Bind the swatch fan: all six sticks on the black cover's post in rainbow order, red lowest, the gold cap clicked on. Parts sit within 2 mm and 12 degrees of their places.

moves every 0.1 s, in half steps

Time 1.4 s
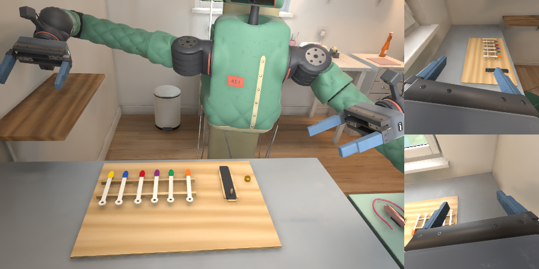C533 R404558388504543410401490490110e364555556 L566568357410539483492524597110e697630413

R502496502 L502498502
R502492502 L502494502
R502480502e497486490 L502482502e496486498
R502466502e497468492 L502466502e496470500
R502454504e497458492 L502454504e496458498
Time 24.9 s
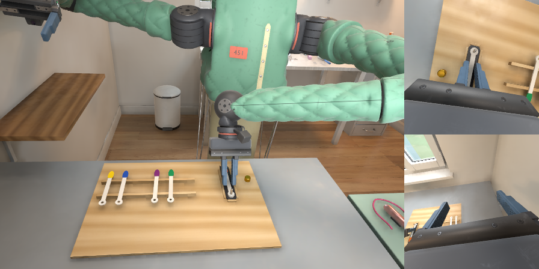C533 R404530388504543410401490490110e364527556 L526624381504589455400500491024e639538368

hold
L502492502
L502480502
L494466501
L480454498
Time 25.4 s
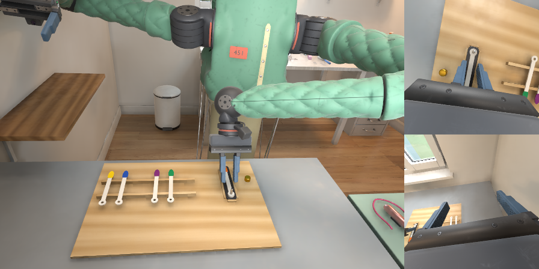C533 R404530388504543410401490490110e364527556 L526620381504589455400500491024e639536368

L453460494e451478492
L423476489e421486487
Re497500488 L404492486
L398496485498500500500
L402498486
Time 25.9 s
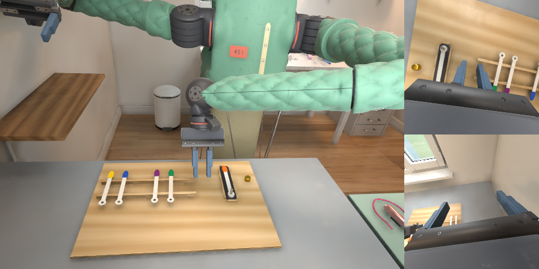C533 R404531388504544410401490490110e364527556 L504615378505589455400500491024e618534366

L404494486e405508498
L400496487e398508503
L400496487e400508507
L400498487498502500500e401512511
L402496486
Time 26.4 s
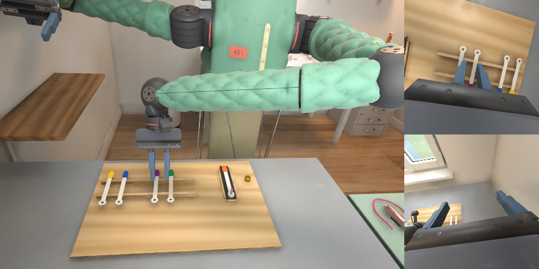C533 R404530388504543410401490490110e363527555 L476615374505589454400501491024e592536367

L402496486498500502500
L404496484
L408498486
L421500489
L441504493
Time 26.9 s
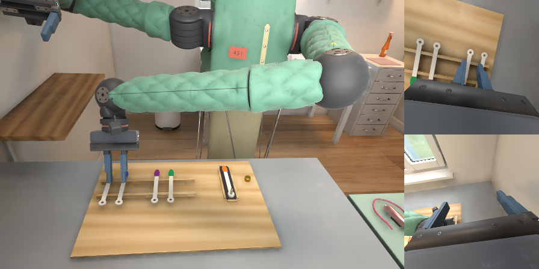C533 R404530388504543410401490490110e363528555 L450615370505589454400501491024e569539372

L461508495
L480510496
L492508499
L500506500
hold
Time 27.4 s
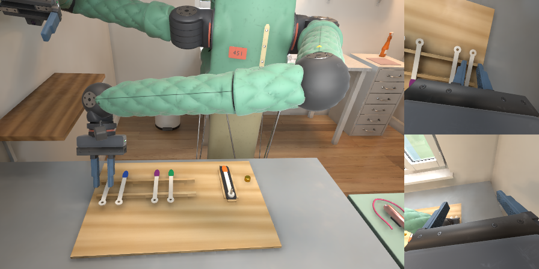C533 R404530388504543410401490490110e363528555 L444618369504588454400500491024e564542374

L502496502498500500500
hold
hold
L502506502
L502516502
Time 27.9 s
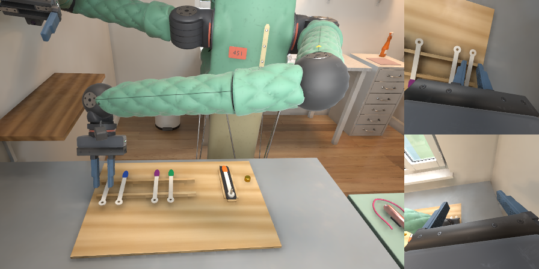C533 R404530388504543410401490490110e363528555 L444619369504588453400500491024e564542374

L502516502
L502512502
L502508504
L502506504
hold
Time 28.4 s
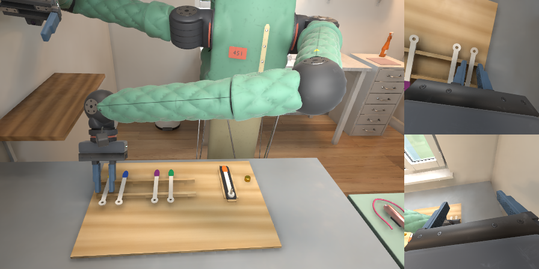C533 R404530388504543410401490490110e363528555 L444623369504588453400500491024e563544374

hold
L502496502500500500476
hold
hold
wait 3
L502494502
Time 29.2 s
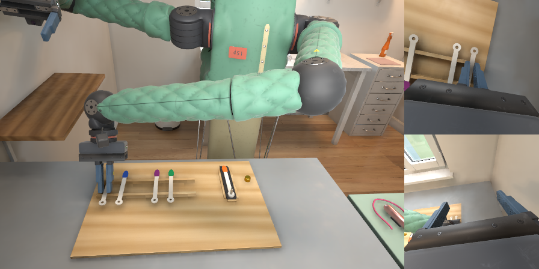C533 R404530388504543410401490490110e363528555 L444623369505588453400500491010e563544374

L502484502
L506472501
L524462504
L547458508
L573470514e553476483
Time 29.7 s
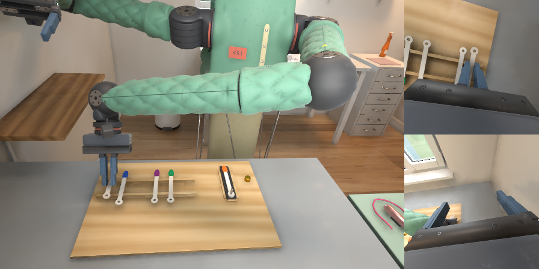C533 R404530388504543410401490490110e363528555 L449616370504588453400500491010e569540373

L596486516
L604494517
L602498517
L604498517
L604500517
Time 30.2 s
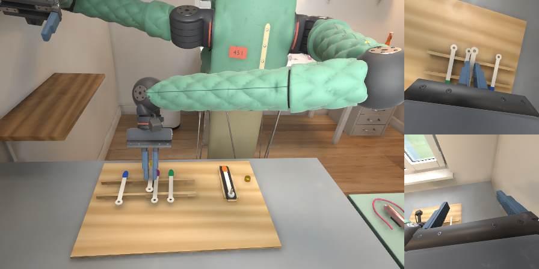C533 R404530388504543410401490490110e363527555 L476614374504588453400500491010e592536367

L604500517e584494491
Re497498492 L604498517e582492495
L606498519e584494499
L604502519e585500503
Re497500490 L604496515e591496504
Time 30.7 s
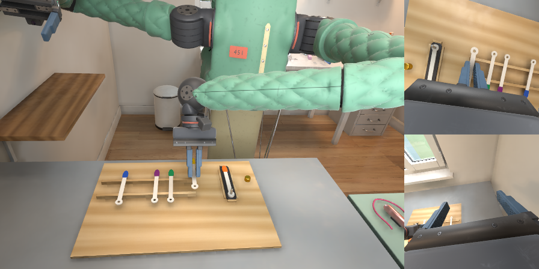C533 R404530388504543410401490490110e363528555 L504615378504588453400500491010e618533366

L602498515e587498509
L586498515e571498510
Re497500492 L567504512e557504507
L545506508e537504505
L527510506
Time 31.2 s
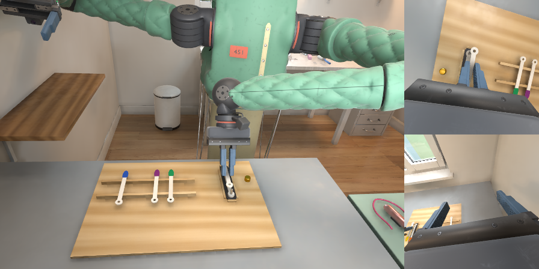C533 R404530388504543410401490490110e363527556 L525615381504588453400500491010e637532368

L512510505
L504506502
hold
hold
hold
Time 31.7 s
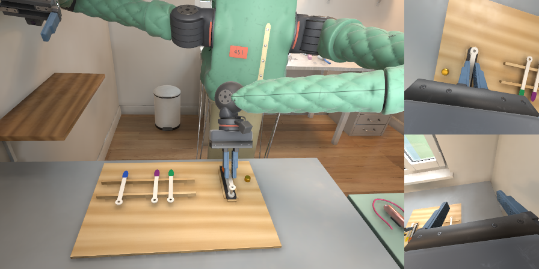C533 R404530388504543410401490490110e363527556 L526618382505588453400500491010e639534369

L502498502
L502502502
L502504502
L500504502
L500504502
L502506502
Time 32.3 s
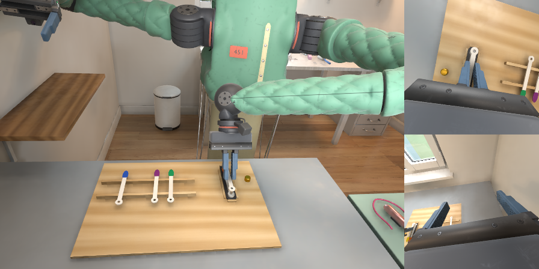C533 R404530388504543410401490490110e363527556 L526619382505588453400500491010e638535368

L502506502
L502506502
L502506502
L502506502
L502506502
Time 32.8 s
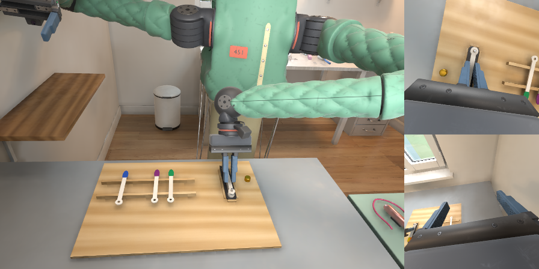C533 R404530388504543410401490490110e363527556 L526621382505588453400500491010e638537368

L502506502
L500504502
L500502502
L502500502
hold
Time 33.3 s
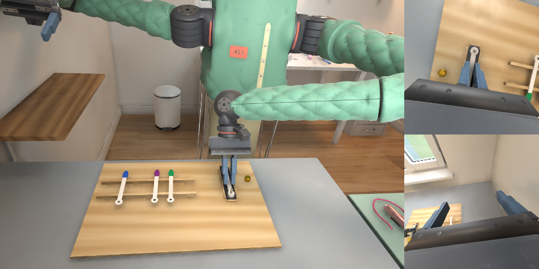C533 R404530388504543410401490490110e363527556 L526623382505588453400500491010e638538368

hold
L502498502500500500514
hold
hold
hold
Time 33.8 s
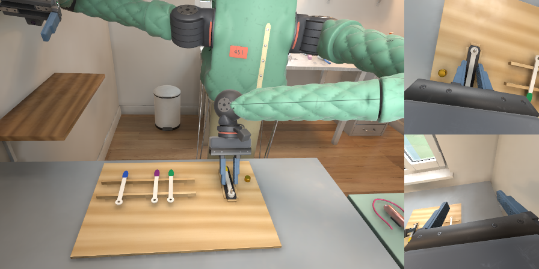C533 R404530388504543410401490490110e363527556 L526623382505588453400500491024e638538368

L500494502
L500484502e498488498
L498470500e494480501
Re497502490 L482462498e484480495
L461460493e463482493
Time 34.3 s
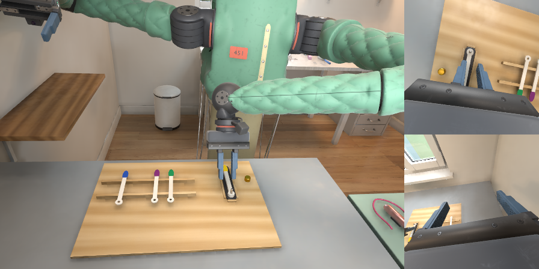C533 R404530388504543410401490490110e363528556 L523617381504588453400500491024e636535368

L431470488e435490488
L406490482500498500500e405508488
Re497506490 L398498481e401512489
L400496481500498502500e403512494
L412494484
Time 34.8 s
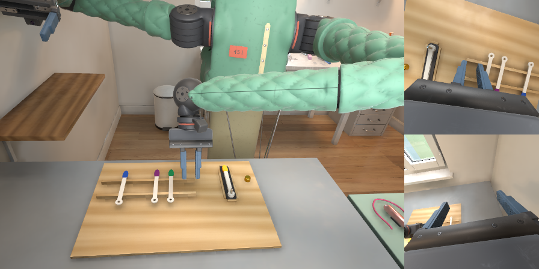C533 R404531387504544410401490490110e363526555 L497615376505589454401500489024e614534366

L431502488
L449506490
L467510495
L484512497
L494508501
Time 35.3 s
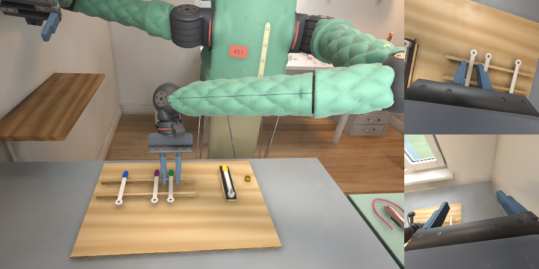C533 R404530388504543410401490490110e364526556 L486618374505588454401500490024e602537366

L500502502
hold
L502498502
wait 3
L502506500
L502514500500502500500
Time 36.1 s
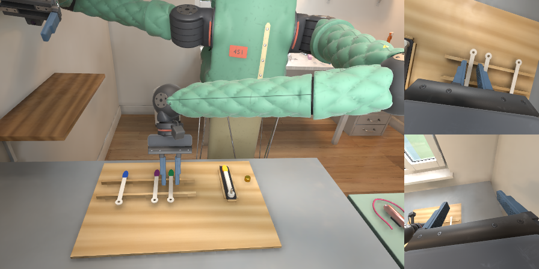C533 R404530388504543410401490490110e364526556 L486619374505588454401500490024e601538366

L502516500
L502514502500502500500
L502510502
L502504502
L502500502
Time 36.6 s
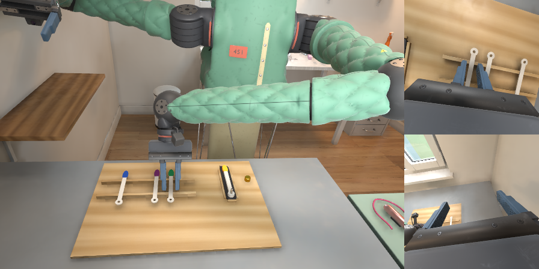C533 R404530388504543410401490490110e364526556 L486623373504588454400500491024e601541366

L502498502
L502498502500500500476
hold
hold
hold
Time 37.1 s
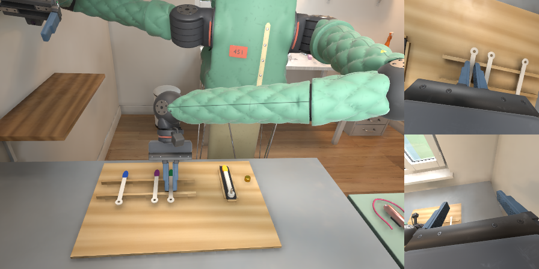C533 R404530388504543410401490490110e364526556 L486623373504589454400500491010e601541366

L502490502
L502480502e496490500
L510468503e506480499
L527460506e516478501
L547462510
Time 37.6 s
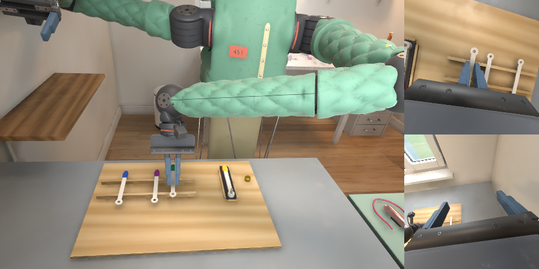C533 R404530388504543410401490490110e363527555 L489617374504588453400500491010e604536366

L572478516
L584488517
L588496518e572494502
L588498520e573492504
L588498520e571496508
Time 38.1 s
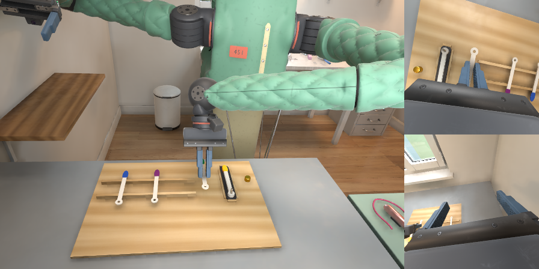C533 R405530388504543410401490490110e364526556 L511614378504588454400500491010e625533367

L578500517e565502508
L563502515e555502507
L547504510
L529510508
L514508505
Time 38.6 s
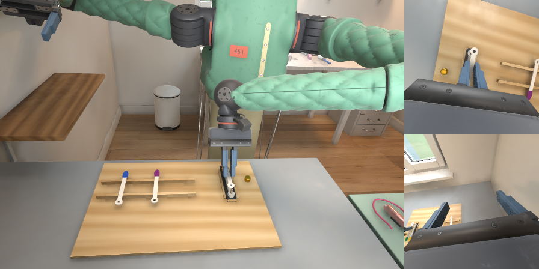C533 R404530388504543410401490490110e364526556 L526616381504589454400500491010e638533369

L506506501
L504504502
hold
L502498502
hold
hold
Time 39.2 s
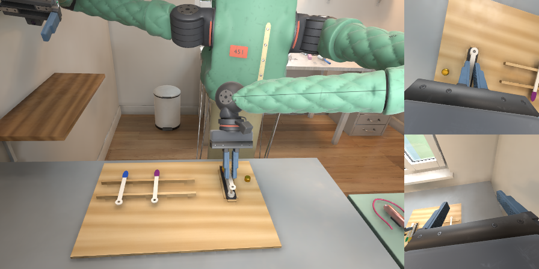C533 R404530388504543410401490490110e364526556 L527618382504589454400500491010e639534369

hold
L500500500
L500504500
L502506502
L502506502
L502506502
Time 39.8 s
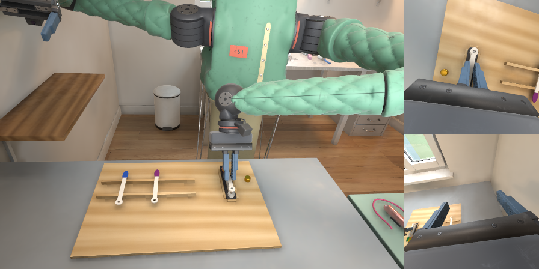C533 R404530388504543410401490490110e364526556 L526619381504589454400500491010e639535369

L502508502
L502508502
L502506502
L502504502
L502504502
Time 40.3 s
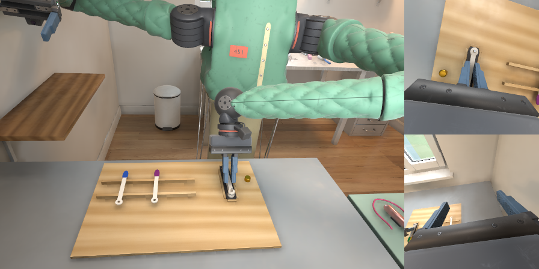C533 R404530388504543410401490490110e364526556 L526622381504589454400500491010e639537368

L500504502
hold
L502498502
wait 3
L502498502500500500514
hold
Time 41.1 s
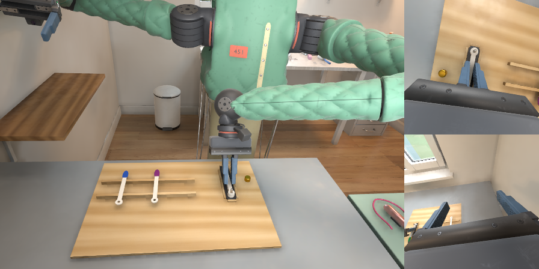C533 R404530388504543410401490490110e364526556 L526623381504589454400500491010e638538368

hold
hold
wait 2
L500490502
L500478502e494488501
Re497506490 L492468501e486478497
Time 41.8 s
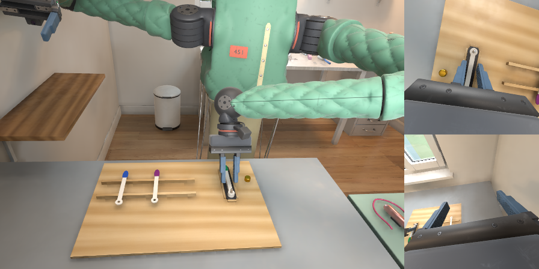C533 R404530388504543410401490490110e364527556 L526621381504589454400500491024e638536368

L472462496
L445466491
L419484489e417502487
L404494486e403506488
L398496485e401508491
